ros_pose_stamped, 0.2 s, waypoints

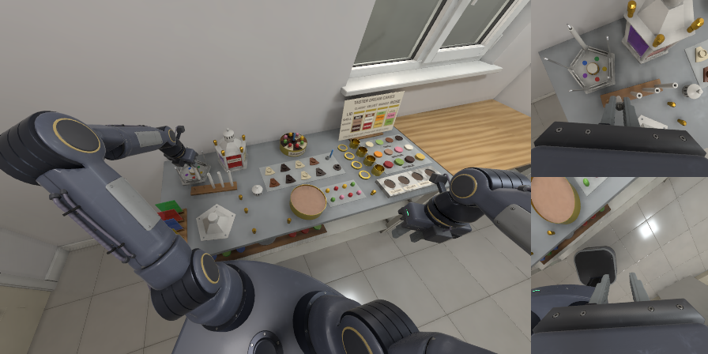R 301 -309 314, 0 0 -100, 0 -100 0, 35. L 482 461 202, 34 2 -94, 4 -100 0, 13. Base. Head 14 52. Camera 45 18 788, 60 15 -79, 24 -97 0
right_pose: {position: {x: 0.3010, y: -0.3088, z: 0.3138}, orientation: {x: 1.000, y: 0.001, z: -0.001, w: 0.000}}
right_gripper: {position: 0.0354}
left_pose: {position: {x: 0.4824, y: 0.4610, z: 0.2017}, orientation: {x: -0.985, y: -0.018, z: -0.173, w: 0.005}}
left_gripper: {position: 0.0125}
base: {forward: 0.0000, left: 0.0000, turn_left: 0.000}
head: {pan: 0.241, tilt: 0.906}

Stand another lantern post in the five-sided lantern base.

right_pose: {position: {x: 0.3011, y: -0.3089, z: 0.3137}, orientation: {x: 1.000, y: 0.000, z: -0.001, w: 0.000}}
left_pose: {position: {x: 0.4969, y: 0.4938, z: 0.2580}, orientation: {x: -0.983, y: -0.070, z: -0.172, w: 0.015}}
left_gripper: {position: 0.0102}
base: {forward: -0.0001, left: -0.0001, turn_left: 0.000}
